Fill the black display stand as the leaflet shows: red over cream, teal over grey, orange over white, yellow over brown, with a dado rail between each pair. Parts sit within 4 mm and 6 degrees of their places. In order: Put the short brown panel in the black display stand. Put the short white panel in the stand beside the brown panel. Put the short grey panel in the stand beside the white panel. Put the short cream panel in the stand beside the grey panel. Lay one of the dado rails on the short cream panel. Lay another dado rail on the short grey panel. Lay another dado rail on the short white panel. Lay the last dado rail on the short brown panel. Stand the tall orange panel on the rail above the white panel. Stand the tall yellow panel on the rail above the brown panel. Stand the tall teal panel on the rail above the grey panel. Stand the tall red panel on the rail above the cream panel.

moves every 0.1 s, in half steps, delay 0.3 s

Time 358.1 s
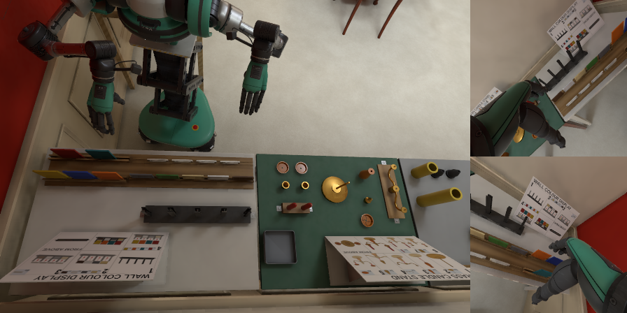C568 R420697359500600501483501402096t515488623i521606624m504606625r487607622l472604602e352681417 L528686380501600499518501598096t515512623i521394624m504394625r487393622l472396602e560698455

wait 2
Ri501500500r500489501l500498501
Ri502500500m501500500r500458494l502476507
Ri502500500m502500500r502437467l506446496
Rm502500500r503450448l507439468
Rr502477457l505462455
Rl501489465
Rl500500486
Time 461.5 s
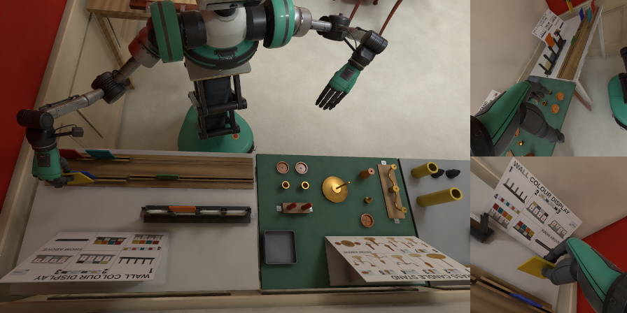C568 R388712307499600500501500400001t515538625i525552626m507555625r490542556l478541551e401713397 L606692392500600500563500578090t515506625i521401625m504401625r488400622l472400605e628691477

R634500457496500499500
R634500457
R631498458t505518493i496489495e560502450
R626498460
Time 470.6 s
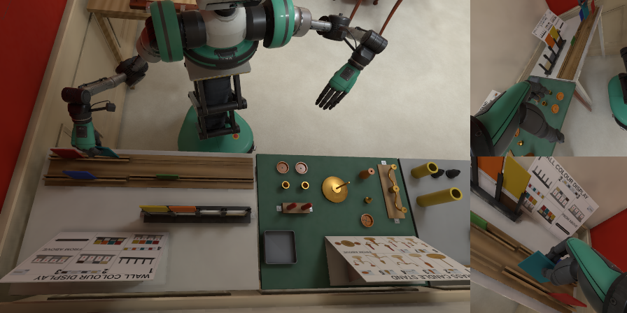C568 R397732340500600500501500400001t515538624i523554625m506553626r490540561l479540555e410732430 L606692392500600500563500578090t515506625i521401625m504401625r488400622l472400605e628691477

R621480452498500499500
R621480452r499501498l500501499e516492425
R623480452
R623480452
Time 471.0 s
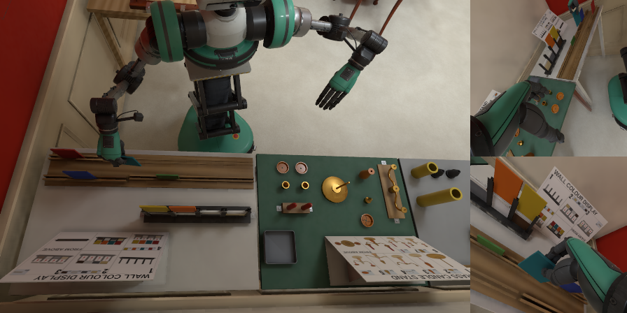C568 R422728331499600500501500400001t515538624i523554625m506553626r491541558l479540553e409731419 L606692392500600500563500578090t515506625i521401625m504401625r488400622l472400605e628691477

R621482452496500499500t500517494r500502499l500501499
R621482452
R623480452
R623480452
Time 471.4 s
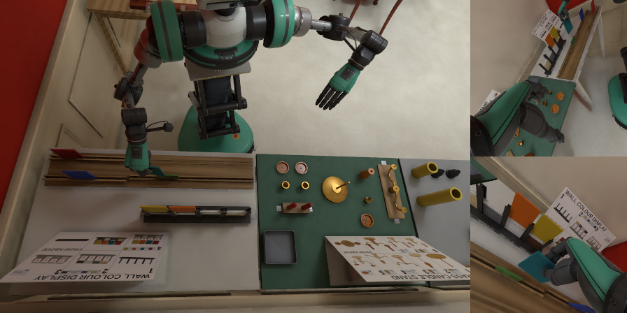C568 R448724321499600500501500400001t515538624i523554625m506553626r490542556l478541552e414728402 L606692392500600500563500578090t515506625i521401625m504401625r488400622l472400605e628691477

R623480452
R623482452
R618482455
R607484455
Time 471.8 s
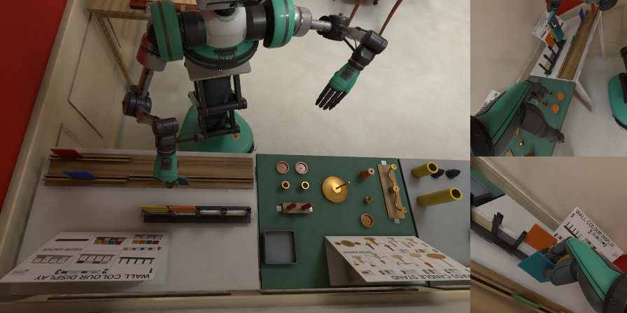C568 R472720311499600499501499400001t515538624i523554625m506553626r490543556l478542551e427724385 L606692392500600500563500578090t515506625i521401625m504401625r488400622l472400605e628691477

R583488446
R559492435
R531496435
R512498447
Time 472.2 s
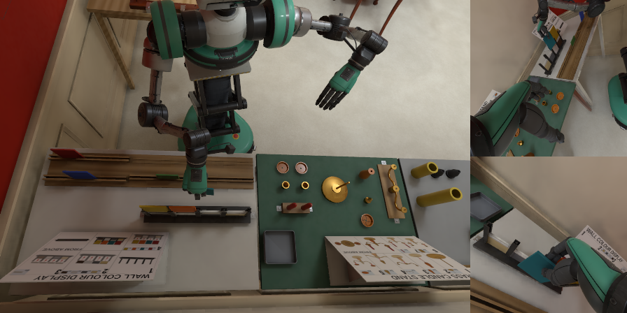C568 R496716301499600499501499400001t515538624i523554625m506553626r490543556l478542551e445718373 L607692391500600500563500578090t515506625i521401625m504401625r488400622l472400605e628691477

R501500468
hold
Rt500516494m499489494
R500500500498500499500
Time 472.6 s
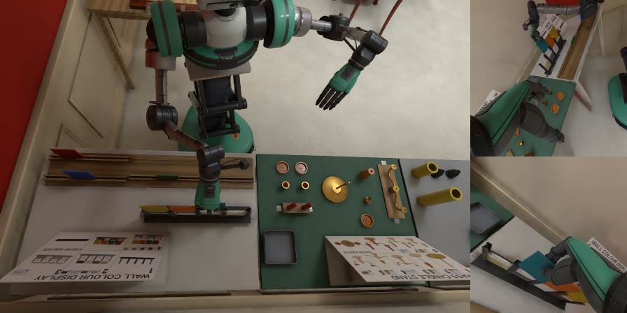C568 R504715289499600499501499400001t515538624i523554625m506553626r490543556l478542551e454711367 L607692391500600500563500578090t515506625i521401625m504401625r488400622l472400605e628691477

R500500500498500499500
hold
hold
R498500499499496502500
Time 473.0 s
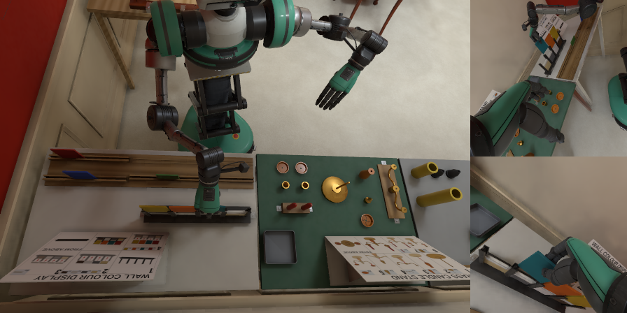C568 R504715287500600498501498400001t515537624i523554625m505552625r490543556l478542551e454710367 L607692392500600500563500578090t515506625i521401625m504401625r488400622l472400605e628691477

R497500501499492502500
R499500502497490503500
R499498502497490503500
R497498501499492504500
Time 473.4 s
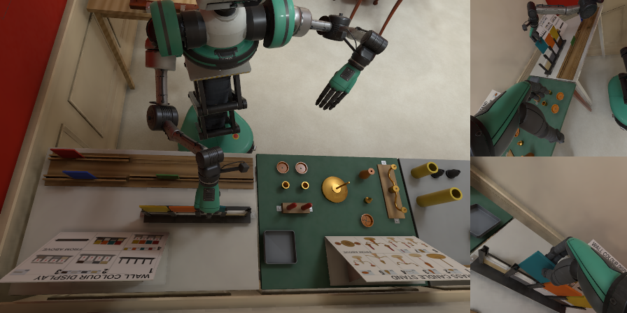C568 R504715287499600497502497400001t515537624i523554625m505552625r490543556l478542551e454711367 L607692392500600500563500578090t515506625i521401625m504401625r488400622l472400605e628691477

R497498501499492502500
R499502502
R499506502
R500506500
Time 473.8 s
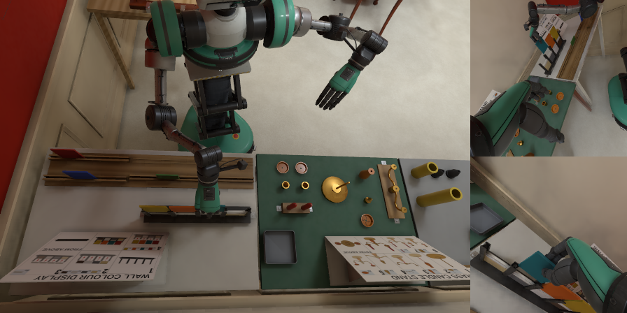C568 R504715287497600496509496400001t515537624i523554625m505552625r490543556l478542551e452711367 L607692392500600500563500578090t515506625i521401625m504401625r488400622l472400605e628691477

R500508500
R500512500
R500516500t499516494
R500516500
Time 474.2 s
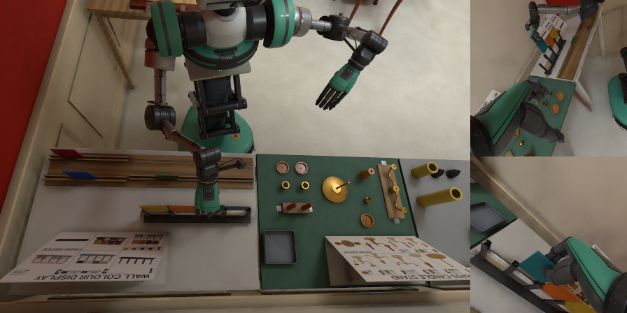C568 R503716288497600495511496401001t515537624i523554625m505552625r490543556l478542551e452712368 L607692392500600500563500578090t515506625i521401625m504401625r488400622l472400605e628691477

R499518502
R500520500
R500526500
R500528500
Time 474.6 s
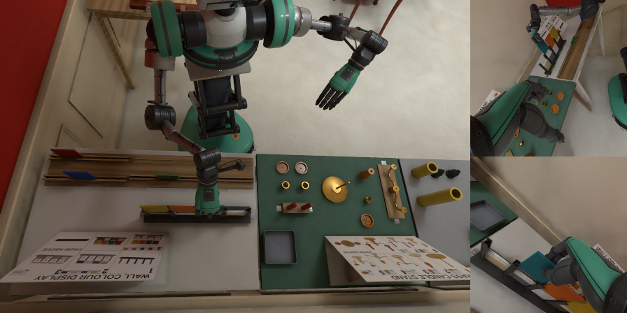C568 R504719288497600496511496401001t514537624i523554625m505552625r490543556l478542551e451713368 L607692392500600500563500578090t515506625i521401625m504401625r488400622l472400605e628691477

R499526502
R498520499
R498514499
R500508500
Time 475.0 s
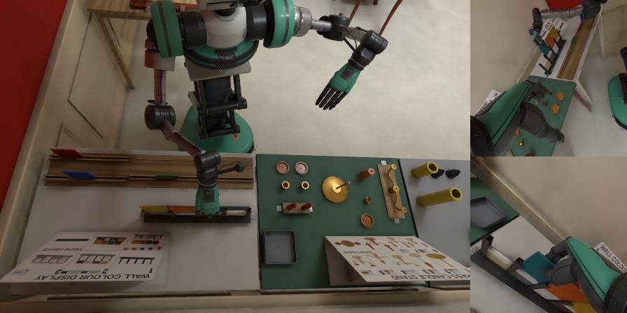C568 R504725288497600496511496401001t514537624i523554625m505552625r490543556l478542551e451715370 L607692392500600500563500578090t515506625i521401625m504401625r488400622l472400605e628691477

hold
hold
R500500500t499508497i500496498m500494497
Rt501500500i500500501m500499500
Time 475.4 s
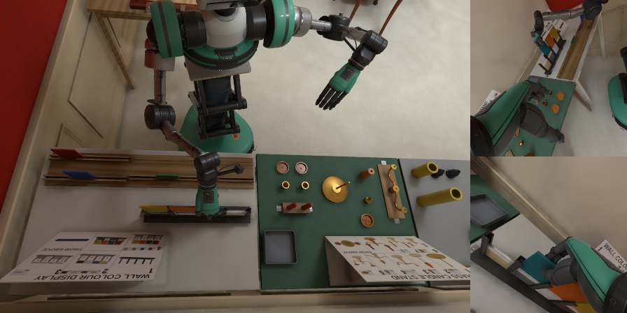C568 R503728288497600495511496401001t514537624i523554625m505552625r490543556l478542551e450717371 L607692392500600500563500578090t515506625i521401625m504401625r488400622l472400605e628691477

R500498500t500499500i500501500m500501500
Rt500499500i499502500m500502500
Rt500499500i500503500m500503500
Rt500498500i500503500m500503500
Rt500493500i500508500m500510500r500498504l500499503
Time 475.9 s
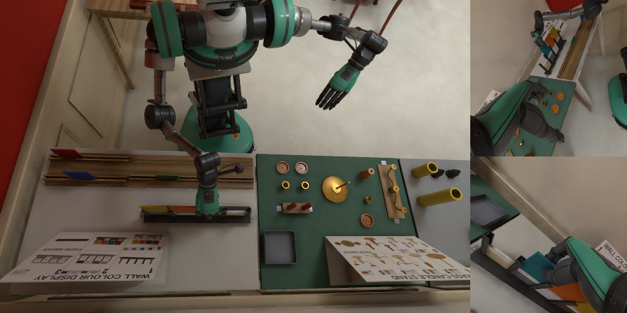C568 R504728288497600495511496401004t514535625i523555626m505553626r490543556l478542551e450717371 L607692392500600500563500578090t515506625i521401625m504401625r488400622l472400605e628691477

R500496500t501488500i500513500m501515500
R500474500t501490500r500498507l501498506
R495450502i501507500r500500504l500499503
R475434510r500500504l500500503
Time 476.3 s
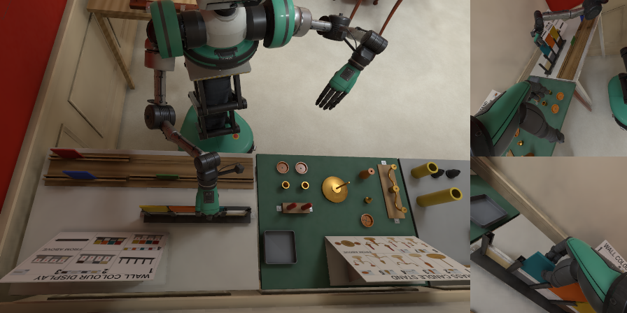C568 R504728288497600495511496401011t514532625i523559626m505558626r490543556l478542551e450717371 L607692392500600500563500578090t515506625i521401625m504401625r488400622l472400605e628691477

R450436520m501501500l500500502
R417464533r500500502
R393498541502502501500r500500502
R378520546l501500501
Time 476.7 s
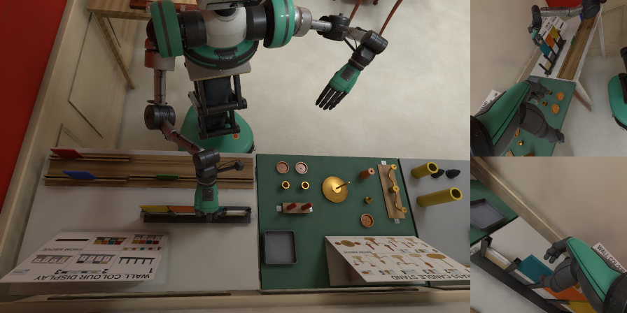C568 R502719288497600495511496401032t515523625i524570626m506570626r490541563l478540557e450714369 L607692391500600500563500578090t515506625i521401625m504401625r488400622l472400605e628691477

R375524547503502499500r500499501
R375524549503502499500l500499501
R376522549l500499501
R377522548504502501500
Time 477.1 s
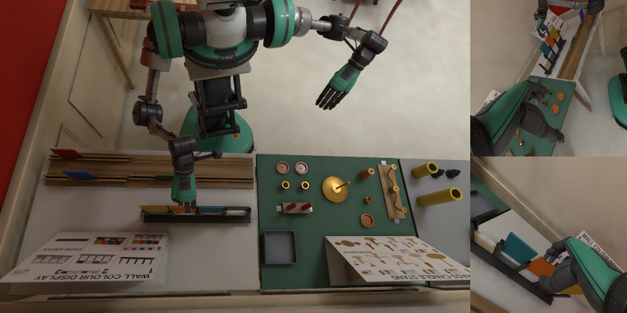C568 R482716296497600495510495401033t515522625i524570626m506571626r490541565l478540558e436718375 L606692392500600500563500578090t515506625i521401625m504401625r488400622l472400605e628691477

R375522547504504500500
R375522547
R375522547
R375522549502502501500
